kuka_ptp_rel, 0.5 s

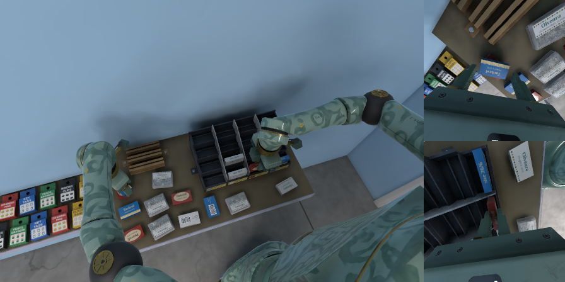R joints 66 24 -84 103 -150 109 147, 392 -64 71, 0 1 -100, -97 25 0, 13. L joints 71 34 -79 48 104 -90 -30, 577 354 48, 2 -1 -100, -94 -34 -1, 77. Torso joints 445. Base. Camera 183 276 869, 40 -28 -87, -53 -85 3

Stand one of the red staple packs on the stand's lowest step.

R: PTP_REL {A1 -1.73, A2 -0.32, A3 -0.45, A4 -1.55, A5 -0.88, A6 -1.85, A7 0.03}
R: GRIP(10.3)
L: PTP_REL {A1 -1.51, A2 -1.16, A3 0.26, A4 -2.21, A5 -1.57, A6 2.71, A7 -2.07}
